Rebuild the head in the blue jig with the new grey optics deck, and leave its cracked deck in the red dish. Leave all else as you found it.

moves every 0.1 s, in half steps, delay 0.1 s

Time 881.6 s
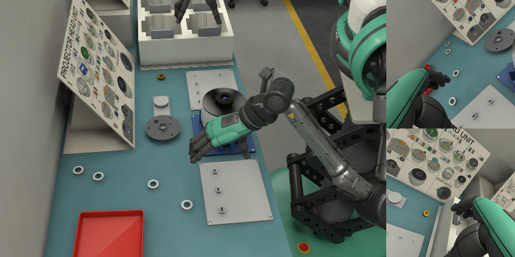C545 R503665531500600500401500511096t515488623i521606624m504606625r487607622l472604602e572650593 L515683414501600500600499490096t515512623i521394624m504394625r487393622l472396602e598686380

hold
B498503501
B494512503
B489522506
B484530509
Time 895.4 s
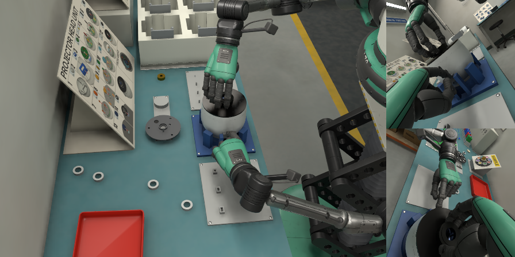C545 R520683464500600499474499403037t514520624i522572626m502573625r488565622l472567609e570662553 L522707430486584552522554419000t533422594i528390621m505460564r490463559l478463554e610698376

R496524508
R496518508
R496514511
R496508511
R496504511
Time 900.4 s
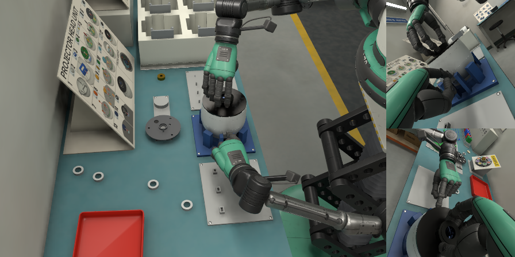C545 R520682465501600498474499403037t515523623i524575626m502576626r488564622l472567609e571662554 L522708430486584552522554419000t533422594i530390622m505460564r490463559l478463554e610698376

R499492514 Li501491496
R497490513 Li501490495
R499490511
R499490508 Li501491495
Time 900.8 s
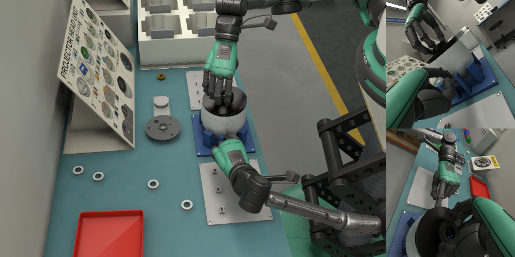C545 R520681466501600499474499403037t516523623i524574626m502575626r488563621l472567609e570661554 L522707430486584552522554419000t533422594i529390622m505460564r490463559l478463554e610698376

R498492501t504543481m502480493r500499500 Li502490495
R497492500
R497492500
Rr500501500 Li502492496
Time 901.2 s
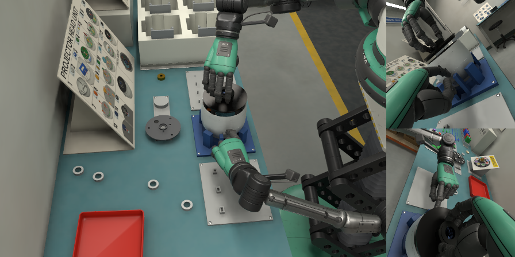C545 R520679465501600499474499403037t516522624i524574626m503575626r487563621l472567609e569660553 L522708431487584552522554418000t533422594i529387619m505460564r490463559l478463554e610698376

hold
Li501493497
Rt503543481r501498499
Li501494498
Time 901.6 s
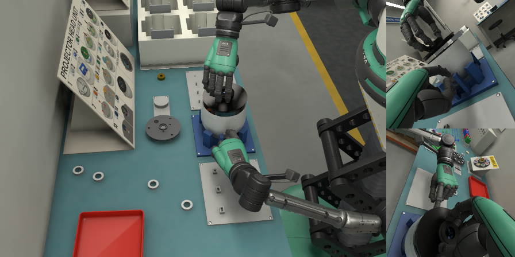C545 R520679465501600499474499403037t515522624i524574626m503575626r487564621l472567609e569660553 L522708431487585552522553418000t533422594i529386619m505460564r490463559l478463554e610698376

Rr501496499
Li501495498
R499494508500502500500 Li501497499
R498482517500506500500r500498500e500486513 Li501498500
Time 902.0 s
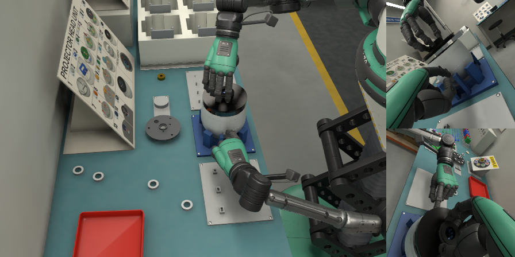C545 R520678465501600499473500404037t515522624i524573626m503575626r488563621l472567609e569660553 L522708431487585552522553418000t533422594i529387620m505460564r490463559l478463554e610698376

R497480534498514501500
R499490558500526500500r500499500 Li501499500
R500498575500534500500r500501500
R498502579500538500500 Li501499499
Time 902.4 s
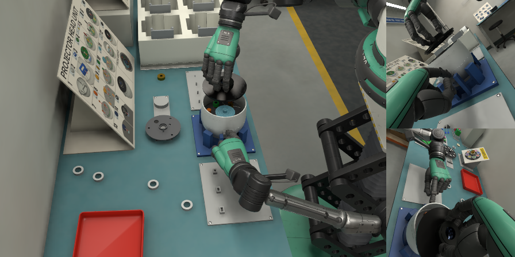C545 R520675476500600499457499410037t514522624i524573626m503575626r488564622l472567609e575658562 L522707431486584552522554418000t533422594i529388621m505460564r490463559l478463554e610699376

R500502578500538500500
R500500578502536499500t505544481r501497499 Li501499499
R499502577502536499500
R499504577502536499500
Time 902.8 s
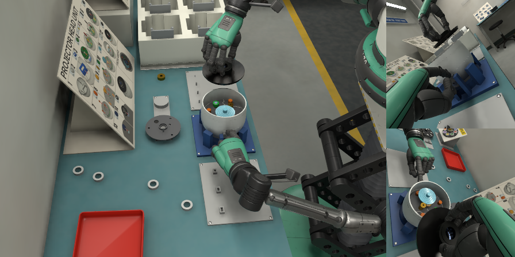C545 R521676494500600500430500428037t514522624i524573626m503575626r488564622l472567609e587655573 L522707431486584552522554418000t533422594i529388620m505460564r490463559l478463554e610699376

R498514572500534500500 Li501500500
R497530565500530500500 Li501500501
R498558554502520499500
R498586538 Li501501501
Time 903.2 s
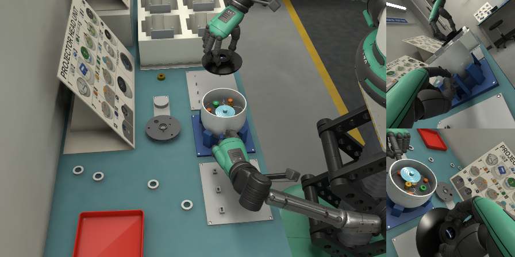C545 R521682506500600500419500442037t514522624i524573626m503575626r488564621l472567609e598652579 L522707431486584552522554419000t533422594i529388621m505460564r490463559l478463554e610699376

R496602527499502498500t506544480 Li501500500
R497604521e525512505 Li501501500
R498590517e517510502
R499566511e510510499
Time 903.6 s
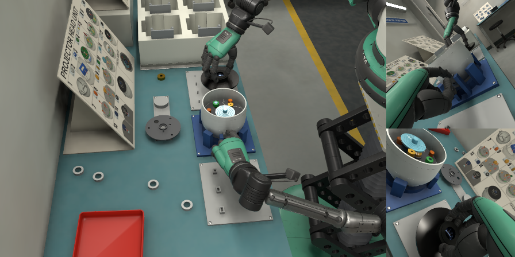C545 R520704510501600500418500443037t514522624i524573626m503575626r488564621l472567609e603655580 L522707431486584552522554418000t533422594i529389621m505460564r490463559l478463554e610699376

R499544508 Li500502501
R498530504
R497518503
hold
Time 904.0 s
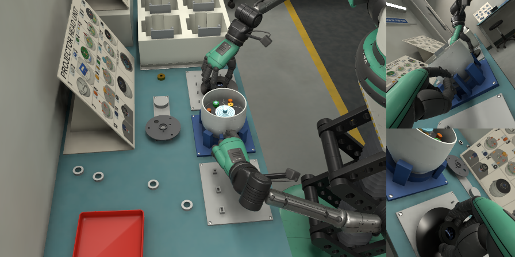C545 R520710511500600500418500443037t514522624i524573626m503574625r488563621l472567609e604656580 L522707431486584552522554418000t533422594i529389621m505460564r490463559l478463554e610699376

Li501502501
Li501503501
hold
Rt503525493i497484496m501490497r500499500
R498504504t500499500i500499500m500499500r500499500
R498502504i500501500m500501500r500501500l500501500 Li501504502
Rt500499500i501501500m500502500r500502500l500502500
Rt500500499i500502500m500502500r500504500l500503500
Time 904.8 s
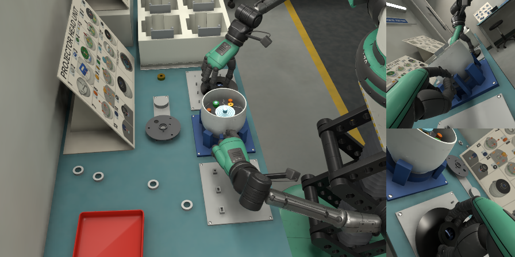C545 R520710511500600500418500443042t515518624i524575626m503576626r488564621l472567609e604656580 L522707431486584552522554419000t533422594i529389621m505460564r490463559l478463554e610699376

R500502503t500499500i500502500m500503500r500504500l500504500
R500500503500500500500t500492500i499508500m500508500r500512500l500512500 Li501504502
R500498503t500488500i498512499m501515499r500517500l500518500
R497490503t500485500i498515499m501517499r500522500l500517499 Li501505502
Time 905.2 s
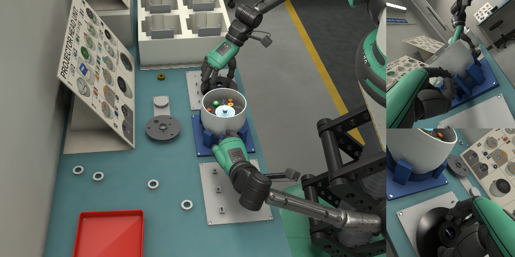C545 R521710511500600500418500443056t515512624i524582626m503584626r488576622l472580610e604656580 L522707431486584552522554419000t533422594i529389621m505460564r490463559l478463554e610699376

R497482503t500485501i498516500m501516500r500521500l501514497 Li501503501
R498466501t500484500i499515500m500515500r500520500l500513496
R499444498t501485499i499510500m500511500r500516500l500513495 Li501504501
R498426488i499507499r500511500 Li500504501
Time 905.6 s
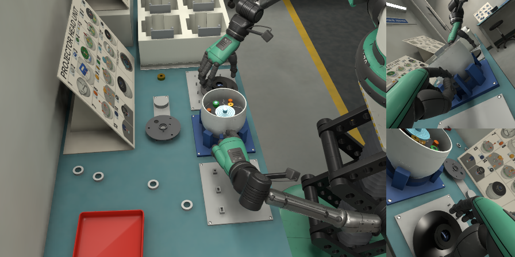C545 R521702510500600500418500443096t515492624i522602625m504604625r488602622l472598605e603654580 L522707431486584552522554419000t533422594i529390621m505460564r490463559l478463554e610699376

R498416473i499504499l500506497
R500414459t500499500
R499416452
R497428440500506500500 Li501505502
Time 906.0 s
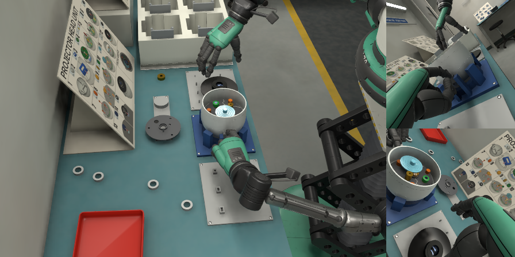C545 R521681500500600500418500443096t515487623i521605624m504606625r488607622l472604602e595654578 L522707431486584552522554419000t533422594i529390621m505460564r490463559l478463554e610699376

R495446426500514500500
R495466413500520500500e417514441
R494486406499526498500
R493500407500526500500
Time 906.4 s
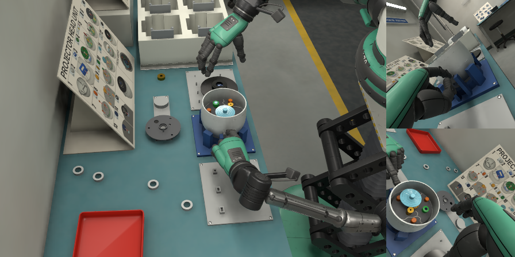C545 R520675483500600500410500456096t515488623i521605625m504606625r488607622l472604602e578657565 L522707431486584552522554419000t533422594i529390621m505460564r490463559l478463554e610699376

R494510411500522500500
R498518426500514500500
R501522445
R502518467498500501500 Li500505503
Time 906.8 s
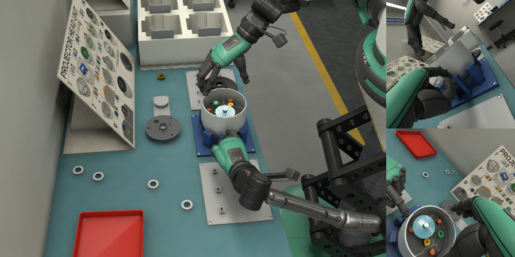C545 R520678466501600501406501466096t515488623i521605625m504606625r488607622l472604602e567661550 L522707431486584552522554419000t533422594i529390621m505460564r490463559l478463554e610699376

R501510489
hold
Li500503501
Li500504501
Rt500499500i500503499
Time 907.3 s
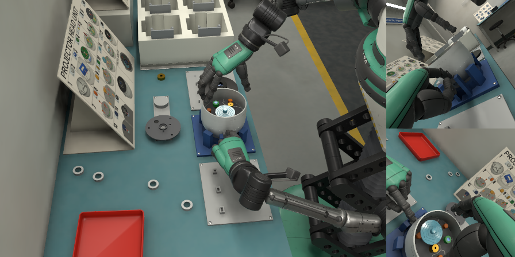C545 R520679464500600500406500466096t515488623i521605625m504606625r488607622l472604602e567661549 L522707431486584552522554419000t533422594i529390622m505460564r490463559l478463554e610699376

Rt500494497i500509496m500504498r500502499l500501500
Rt500485492i500517490m500513493r500508495l499505497
Rt501479486i500519487m500518488r500516489l499509494
Rt500482486i500518486m500518486r500518487l498517486
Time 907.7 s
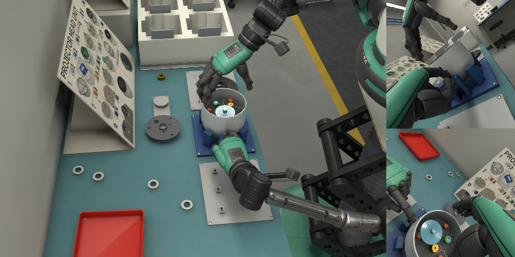C545 R520679464500600500406500466096t516474616i521619618m504618619r488615617l472608600e567661549 L522707431486584552522554419000t533422594i529390621m505460564r490463559l478463554e610699376

Rt499491491i500512489m500512490r500512491l498516484
Rt499496495i500506493m500507494r500509492
Ri500502498l499506493
Rt500499499l500502498
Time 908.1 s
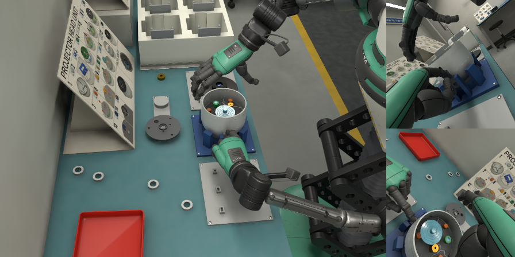C545 R520679464500600500406500466096t515464606i521630607m504630608r488629605l470624584e567661549 L522707431486584552522554419000t533422594i529390621m505460564r490463559l478463554e610699376

R497508503500498500500t500504505i500494505m500495505r500496504l501497504 L499512508
R497520500500490500500m500495504 L499506506
R497532500499488498500t500504504i500494505m500495504l501496505 L501502502i501505501
R497536500499490498500t500504503i500496503m500496503r500496503l501497504 L500498497
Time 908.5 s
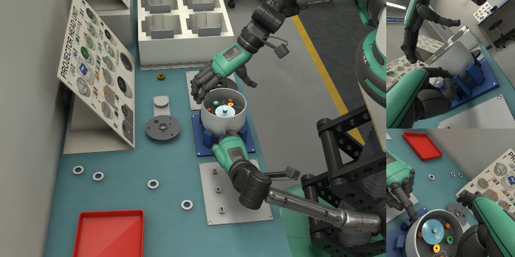C545 R520684464501600500408501460096t515468611i521624612m504625612r488626609l471621589e568663550 L522707431487585550522552418000t533422594i529391621m505460564r490463559l478463554e609698376

R500536500500494500500 L501496492
R502534499t500502501m501500500 L501498486
R502526499t500505503i500495503m500498501 L501500486
R502512499t500500499i501500500m500499501 L502500493i499499500
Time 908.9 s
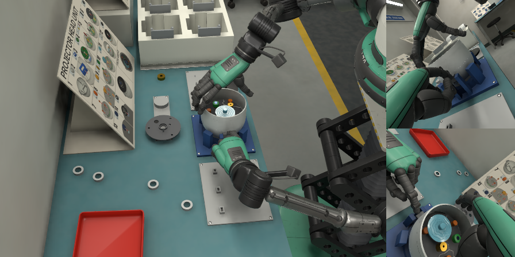C545 R520690464500600500409500458096t515471613i521621614m504624614r488623611l471619591e570666551 L522706429487586549522550416000t533422594i530395622m505460564r490463559l478463554e609698374

R500504500t500503502i500498501m500498501 Li499496499
Rt500511505i500494502m500496501
Rt500499500i500501500m500499500 Li500497499
Rt500503501i500498501m500498501
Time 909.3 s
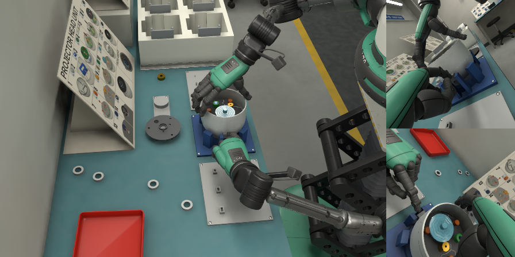C545 R520691464500600500409500458096t515478617i521617616m504620615r488623611l471619591e571666551 L522706429487587548522550416000t533422594i529391621m505460564r490463559l478463554e610698374

Rt500493497i500505498m500503500
R502498496t500496498m500502500
R503498495
L500500500
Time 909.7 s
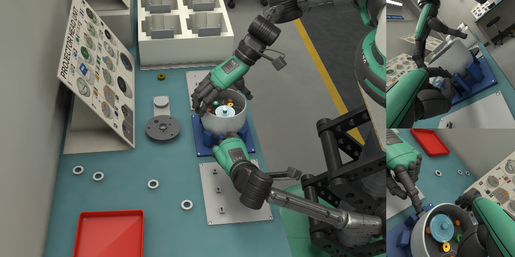C545 R520690463500600500409500458096t515472614i521621614m504622615r488623611l471619591e570666550 L522706429487587548522550416000t533422594i529390621m505460564r490463559l478463554e610698374

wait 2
Rt500504502i500495503m500495503r500496503l501497503
Rt500510506i500489507m500490507r500490507l501492507
Rt500512507i500488508m500488508r500489508l501489509
Ri500489507m500488507r500488507l500489509
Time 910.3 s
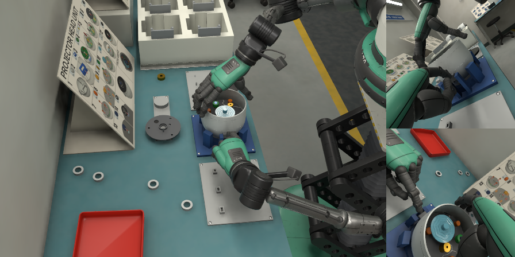C545 R520690463500600500409500458096t515477617i521615619m504616620r488617616l472614595e570666550 L522706429487587548522550416000t533422594i529390621m505460564r490463559l478463554e609698374

Ri500495502m500498500r500494504l500495504
Rt500512503i500490503m500496499
Rt501521505i499484504m500495499
hold
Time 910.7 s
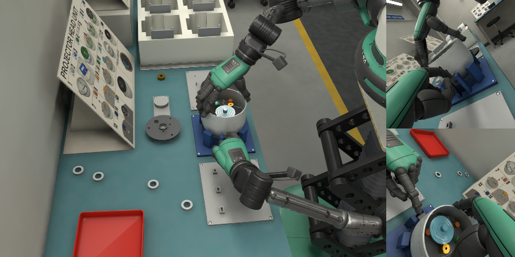C545 R520690463499600499409499458096t515481620i521613621m504611622r488609621l472606601e570666550 L522706429487587548522550416000t533422594i529390621m505460564r490463559l478463554e609698374

Rt500526506i499477507m500487505r500495501l500496502
Rt499529505m500485505r500492501l500494503
Rt499529504i499477506m500484504r500494502 L500502503
R503508503t499532504m501486502r500497501 L499508508
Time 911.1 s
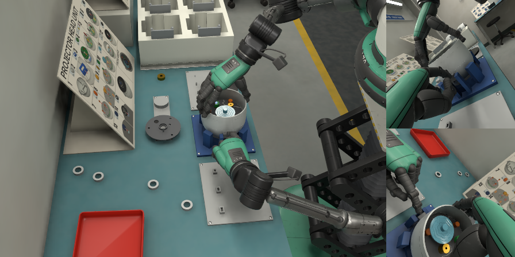C545 R520690463499600500409499458096t516483620i521611622m504610624r487607621l472601604e570666550 L522706429487587548522550416000t533422594i529390621m505460564r490463559l478463554e609698374

Rt499533504i499476506m501486502r500494502 L500512513
L499514514
Rt498533504i499474507m501483503r501493502 L498518517
Rt498534504 L498516517
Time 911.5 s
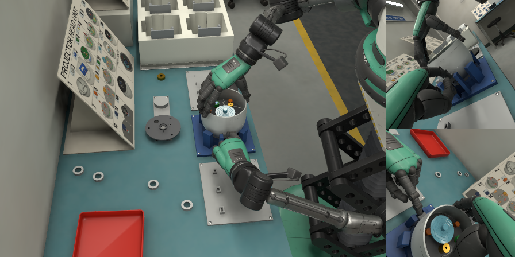C545 R520690463500600500409500458096t516484621i521611622m503611623r487608621l472601604e570666550 L522707430487585550522552417000t533422594i528391621m505460564r490463559l478463554e610698375

Rt499535503i499472507 Li501500500
Rt499537503r501492502
L499516514
R498508501t499538502i499469507m501481502r501491502 Li501500501
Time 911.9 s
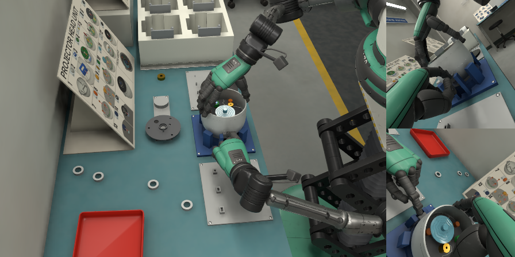C545 R520689463500600500409500458096t515485622i521612621m503612624r487609621l472601604e570666550 L522707430486584552522554418000t533422594i528392621m505460564r490463559l478463554e610698375

R498504504t499539502r502490502e499494506
R498500507t498533503i499474507m501483503r502491502 Li502499501
R498496507t497523503i499478507m501486503r502492502 Li502498500
R498492507t496516502i499481506m501487502 Li502497499
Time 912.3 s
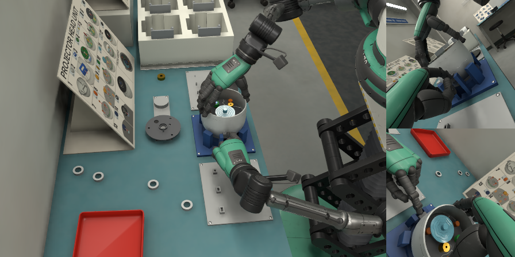C545 R520689463501600500409501458096t516485622i521613621m504613623r488609621l472601604e570664551 L522707430486584552522554419000t533422594i528391622m505460564r490463559l478463554e610699376

R498488504t496511501i499483506m501489502r501493502 Li501499499
R498486504t495508500i499484506m501490502
R500486503i498482506m501489502 Li501497499
R500492503t497524503i498476507m501486502r501492502 Li501497499
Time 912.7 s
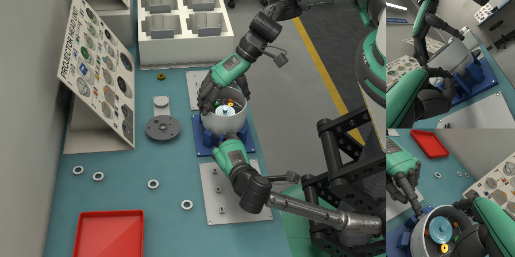C545 R520687463500600500409500458096t515483621i522612622m504611624r488608621l472600604e569664551 L522707430486584552522554419000t533422594i529392622m505460564r490463559l478463554e610699376

Rt499541504i498470507m500483502r501491502
Rt499543504
Rm501485501 Li502496499
Rt500543504m501486501
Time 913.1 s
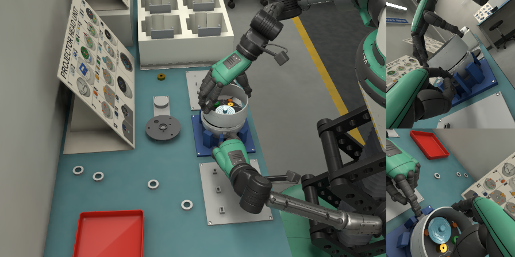C545 R520686463500600500409500458096t514482620i522609623m504608625r488606622l472600604e569664551 L522707430486584552522554419000t533422594i529391622m505460564r490463559l478463554e610699376

hold
Li502495498
R495502507 Li501497498
R495502509
Li502495498
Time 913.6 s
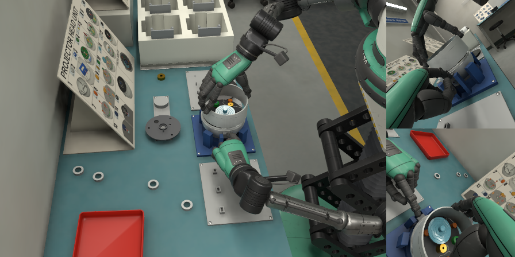C545 R520687463500600500409500458096t515482621i522610623m504609625r488606622l472600604e569664551 L522708430486584552522554419000t533422594i529391622m505460564r490463559l478463554e610699376

Rt499543503i497472506r502491502 Li502496498
hold
Li502495498
R498500504497500500500t497538503i497475506m502486501 L499504508i501497499
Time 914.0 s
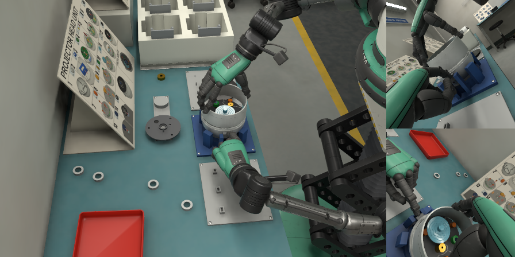C545 R520687463500600500409500458096t516482621i522610622m503610624r487607622l472600604e569664551 L522708430486584552522554419000t533422594i529391621m505460564r490463559l478463554e610699376

R497496503492500499500t497534504i496477506m502487502 L501490492
R497488503487500497500t496531504i496478506m502488502 L503472469487498497500i502496499
R500476500489500499500t496529504i497479506 L505456441486494496500i500499500e502484467
R502464493492500499500t496527503i497480506m502488501 L512452420484490493500i499502501
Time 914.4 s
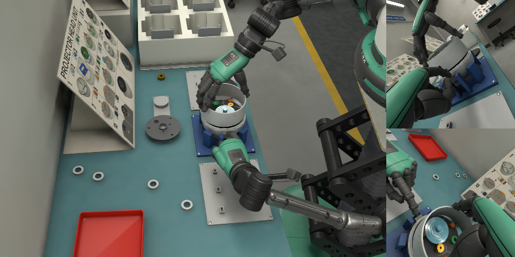C545 R519685464501600494409499458096t516483621i521611622m504610624r487607622l472600604e571664553 L522704426487587547523549416000t533422594i530387620m505460564r490463559l478463554e610696371

R502456490t495526503 L514456408478486489500i499503501
R505464475t495523503i497481506m502489501 L514458405475482489500
R513480447t494515502i497484505m502491501r503491502 L513458406474482488500
R520494424t494511501i497486505m502492501r502493502 L512458404474482488500
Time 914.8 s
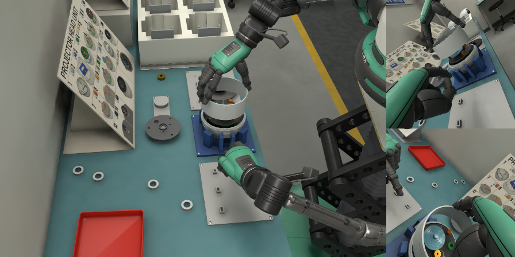C545 R520677459502600491409498458096t517484622i521612622m504611624r487608621l472600604e566662547 L526694405489594531536533413000t533422594i529390621m505460564r490463559l478463554e612689360

R523498408t494508500r502494502 L512458402474482488500
R525500401t496510501i497485505r502493502 L513458403477482488500
R525504401t498520503i497481505m501490501r502492502e471494418 L513460406477484488500e495462463
R524516404t499523504i497481505m501490502 L512464414477486488500
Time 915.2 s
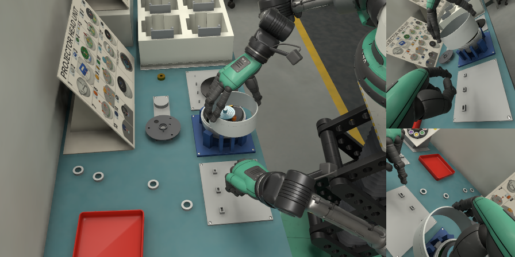C545 R526677436502600491409498458096t514483620i521610623m505610624r488607622l472600604e559662529 L529684381496599510552511415000t533422594i529390621m505460564r490463559l478463554e612681350

R521532410t499524504 L509470433481488490500
R519546414m501490502r502492502 L505480456488492495500
R520554418 L502492480493496498500
R520560424e507512442
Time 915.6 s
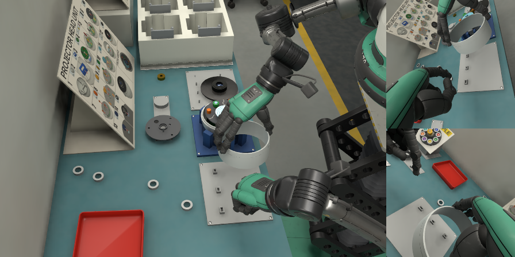C545 R530685419502600492409498458096t515483620i521609623m505610624r488607622l472600604e558664513 L530679370500600500557501418000t533422594i529390621m505460564r490463559l478463554e611676346

R516566429e500492453 L500500500
R512564446e492478468
R507558471e491480486
R502544490e494488499
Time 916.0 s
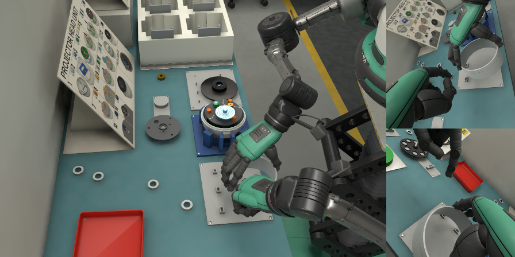C545 R533699405501600492409498458096t515483620i521609623m505610624r488607622l472600604e557661505 L530679370500600500557500418000t533422594i529390621m505460564r490463559l478463554e611676346

R500520500
hold
hold
hold
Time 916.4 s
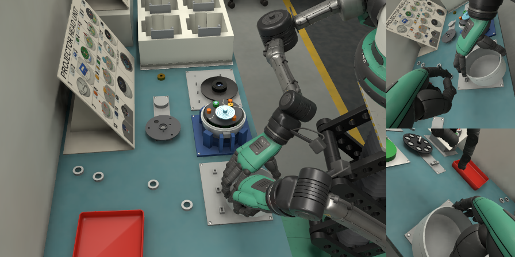C545 R533703405501600491409498458096t515483620i521609623m505610624r488607622l472600604e557661505 L530679370500600500557500418000t533422594i529390621m505460564r490463559l478463554e611676346

hold
Rt499523504i497483505m500490501r502491502
R502498496
hold
hold
